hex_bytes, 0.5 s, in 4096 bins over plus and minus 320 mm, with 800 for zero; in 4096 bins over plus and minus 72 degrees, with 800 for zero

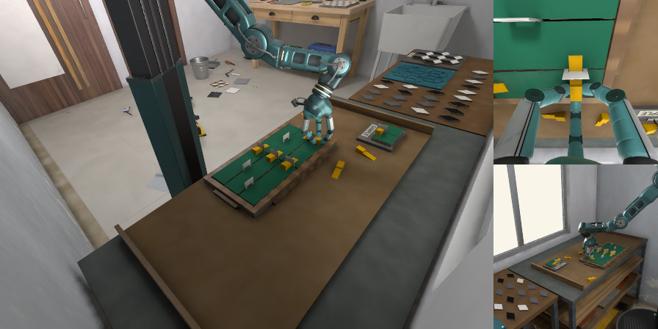R 218 508 732, 11 99 -11, 96 -7 27, 17, tips 0 -17 153, 16 9 153, -13 8 152. Base. Camera 563, -4 64 77, 100 7 0

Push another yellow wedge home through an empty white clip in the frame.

8437DB7F5800800800FCB8008008008008007FF7F9807807800800800
